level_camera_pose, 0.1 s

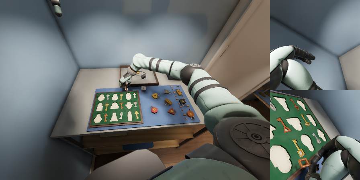R -53 499 454, 0 100 0, -93 0 -36, 0, tips 14 30 90, 16 43 92, 6 38 55. L -194 49 320, -18 98 7, 47 15 -87, 81, tips 13 10 103, 18 -89 104, 3 -90 105. Base. Head -22 45. Camera 564, 2 76 66, 100 -3 0
R487625364500600500407500464000t500500500i500500500m500500500 L452512330482598507547515413081t500500500i500500500m500500500 B500500500 E500500

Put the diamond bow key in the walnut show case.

R492625361500600500418500442000t501504498i501497498
